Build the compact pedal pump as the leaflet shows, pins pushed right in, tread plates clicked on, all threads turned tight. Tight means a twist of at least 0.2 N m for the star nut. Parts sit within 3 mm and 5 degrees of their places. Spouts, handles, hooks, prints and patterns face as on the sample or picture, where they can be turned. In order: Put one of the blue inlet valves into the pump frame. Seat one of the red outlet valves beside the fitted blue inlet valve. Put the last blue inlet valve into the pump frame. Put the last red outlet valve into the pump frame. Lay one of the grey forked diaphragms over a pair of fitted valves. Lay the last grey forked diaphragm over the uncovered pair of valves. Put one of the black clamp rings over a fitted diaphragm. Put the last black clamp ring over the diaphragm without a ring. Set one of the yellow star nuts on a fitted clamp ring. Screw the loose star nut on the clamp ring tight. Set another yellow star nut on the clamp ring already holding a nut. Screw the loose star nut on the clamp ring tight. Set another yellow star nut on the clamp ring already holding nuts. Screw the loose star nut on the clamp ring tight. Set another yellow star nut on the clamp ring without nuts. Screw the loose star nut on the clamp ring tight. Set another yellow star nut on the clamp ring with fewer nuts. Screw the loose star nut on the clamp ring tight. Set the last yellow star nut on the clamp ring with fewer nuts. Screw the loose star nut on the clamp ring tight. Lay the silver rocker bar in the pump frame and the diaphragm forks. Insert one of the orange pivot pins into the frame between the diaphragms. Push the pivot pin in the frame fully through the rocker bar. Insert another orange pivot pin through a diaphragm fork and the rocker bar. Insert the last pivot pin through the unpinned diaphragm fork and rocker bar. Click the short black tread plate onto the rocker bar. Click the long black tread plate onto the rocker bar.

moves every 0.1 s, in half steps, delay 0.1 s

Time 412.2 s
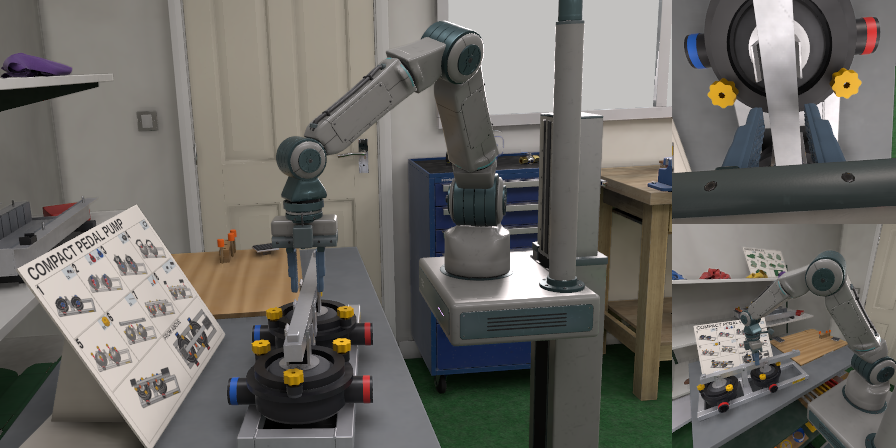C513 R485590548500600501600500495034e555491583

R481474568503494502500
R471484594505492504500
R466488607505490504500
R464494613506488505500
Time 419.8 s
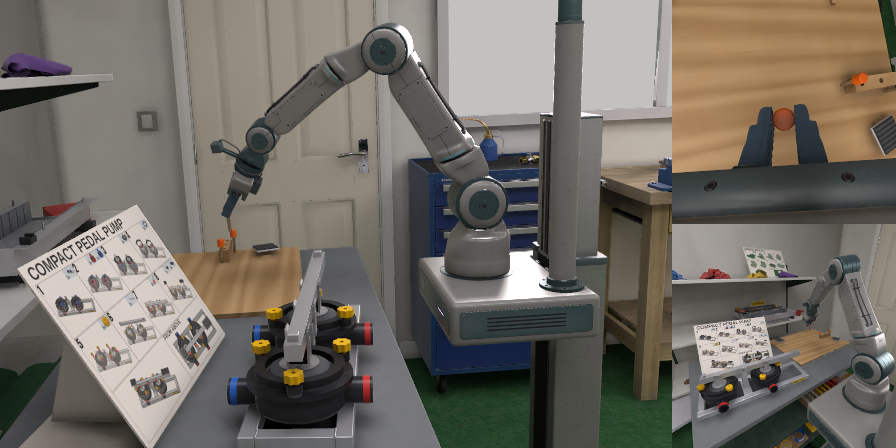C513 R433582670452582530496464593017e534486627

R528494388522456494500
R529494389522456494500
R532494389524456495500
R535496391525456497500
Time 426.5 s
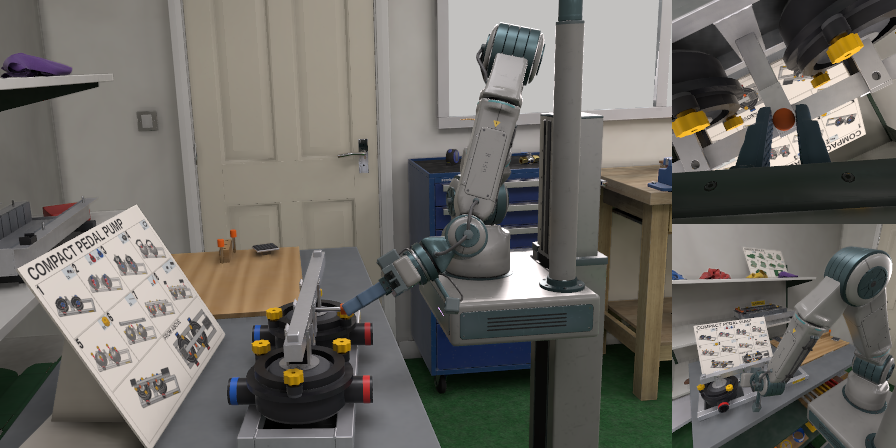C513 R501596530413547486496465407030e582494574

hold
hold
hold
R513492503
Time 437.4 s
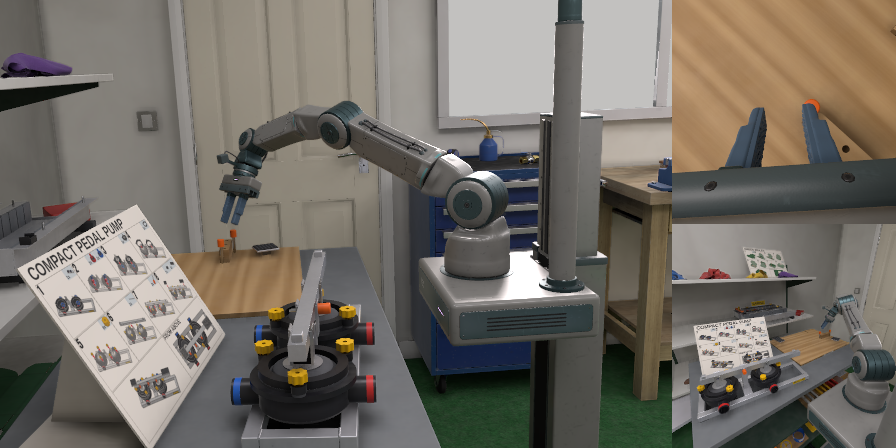C513 R425599722469587462423500563031e505539683

R491504521499502502500
hold
hold
hold
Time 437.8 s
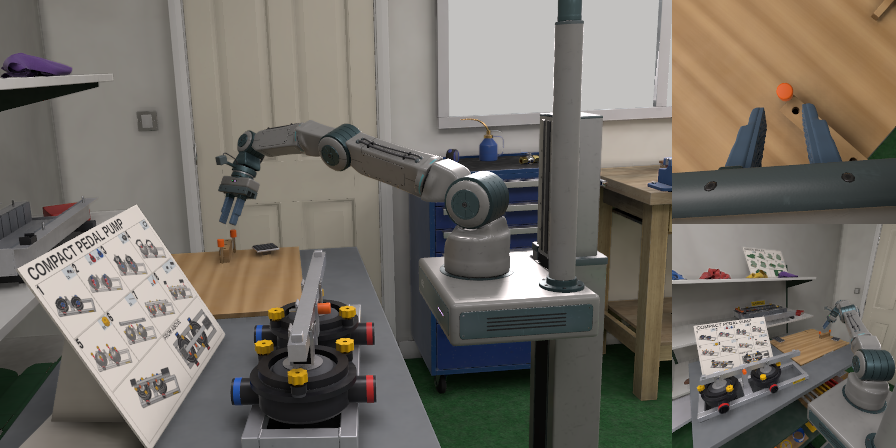C513 R424600726468587462423500564031e505545687

hold
hold
R495510494
R488524489
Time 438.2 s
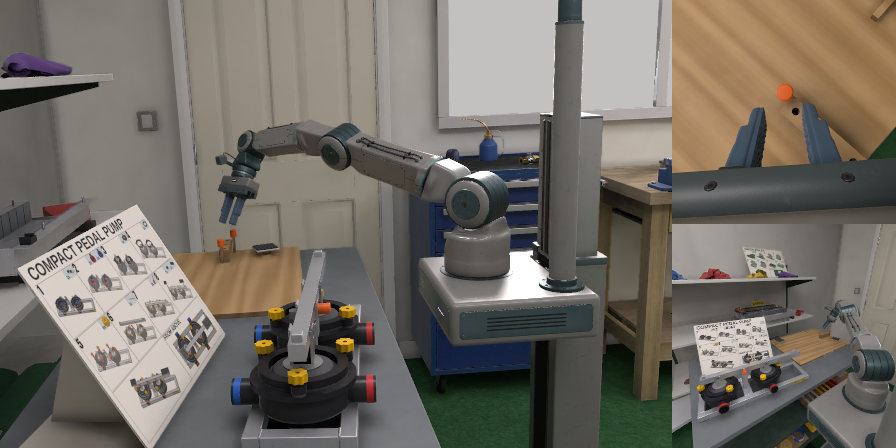C513 R424600726468587462423500564031e505545687

R482542484
R480550480
R482546481
R485536483
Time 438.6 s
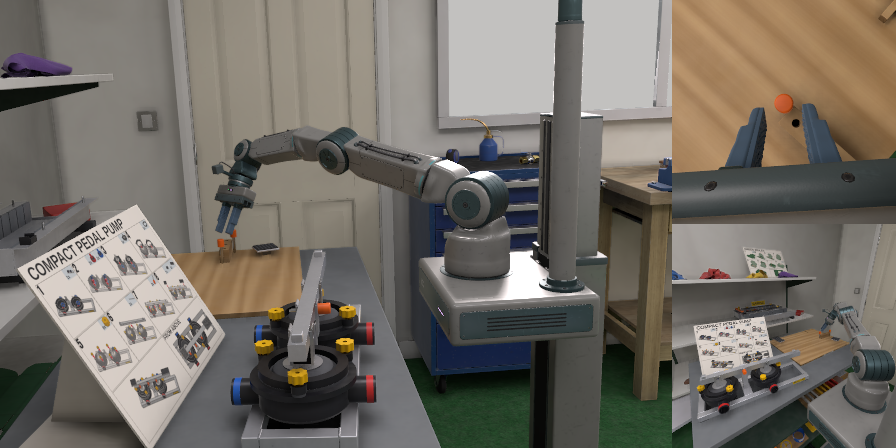C513 R420609723468587462423500564031e502549685

R491524488
R493516492
hold
hold
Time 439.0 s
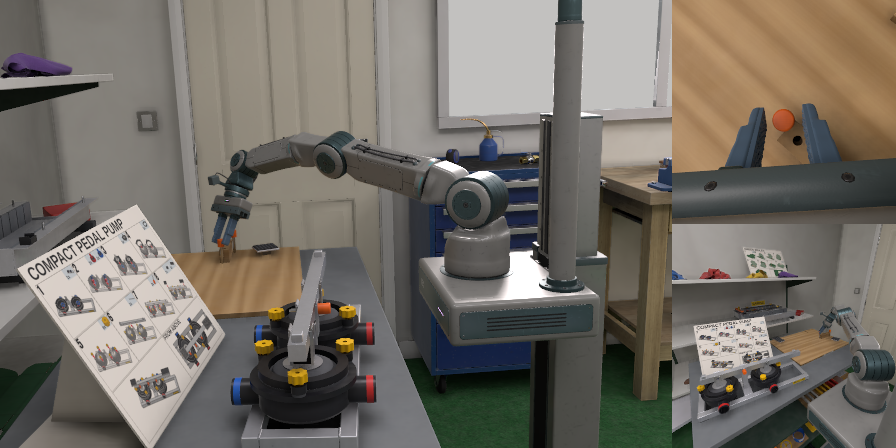C513 R418613721468587462423500564031e501550684

hold
R500498500500500500469
R500500500
hold
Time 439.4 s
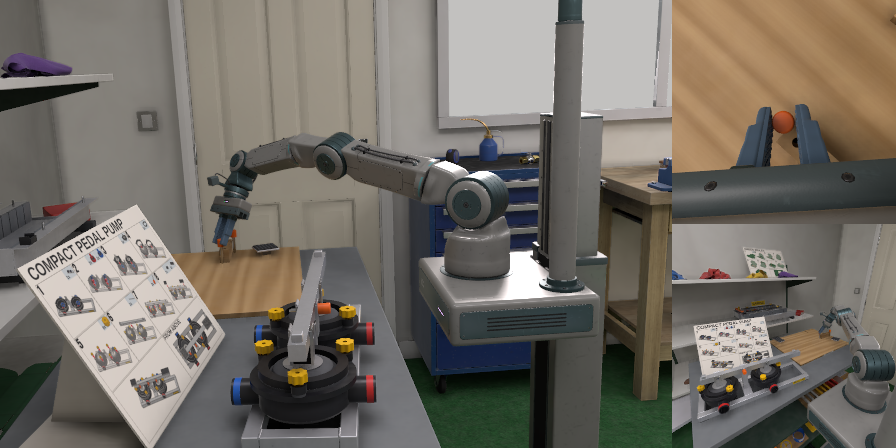C513 R418613721468587462423500564017e501550684

hold
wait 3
Re508496509
R502500501
Re515494517
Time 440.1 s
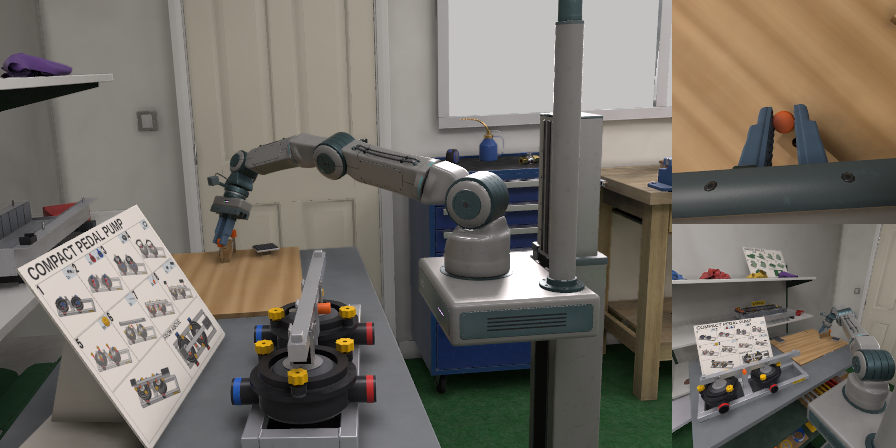C513 R418613720468587462423500564017e502550685

Re518496519
Re517500521
R500500503e517502518
Re515502519
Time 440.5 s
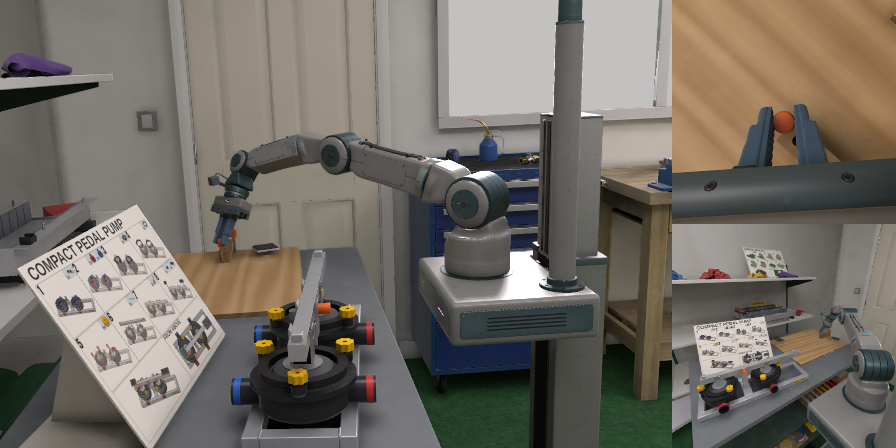C513 R418613720468587462423500564017e505549689

Re517504518
Re515506517
R500500500500502500500e515506517
Re515506517
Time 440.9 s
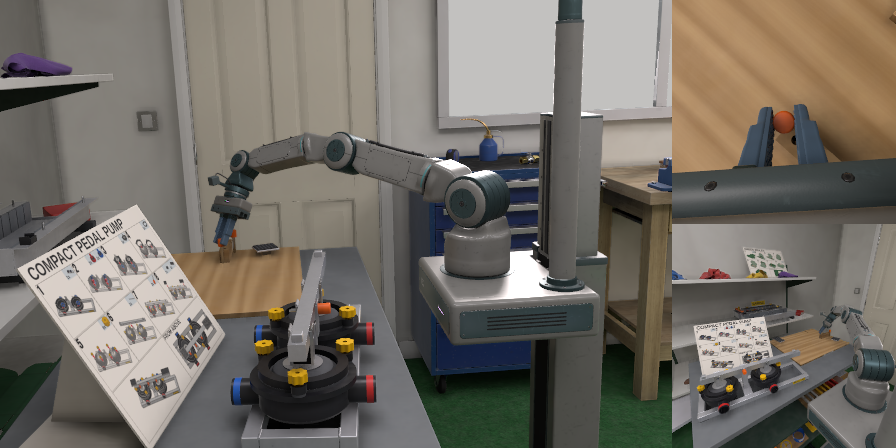C513 R418613720468587462423500564017e508550693

R502500501e514510518
R502496501e513506515
R502484497e513492510
R502468491
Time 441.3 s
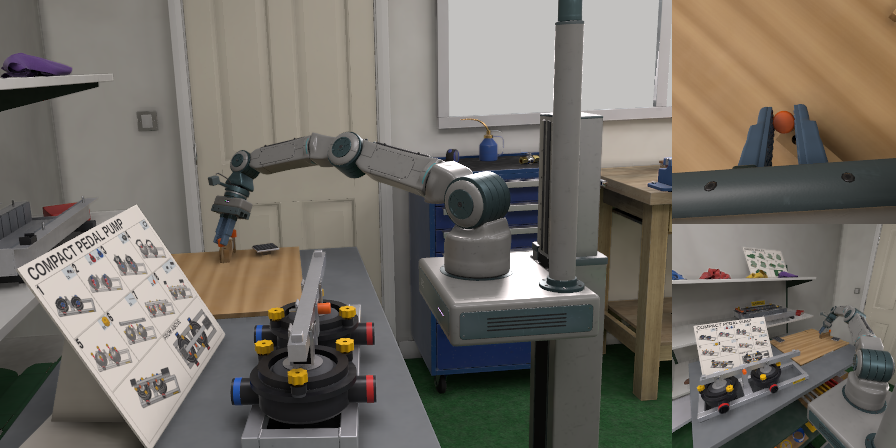C513 R418613720468587462423500564017e511551696

R502456484500498503500
R503448477504494505500
R500436460507490510500
R496428439510486513500
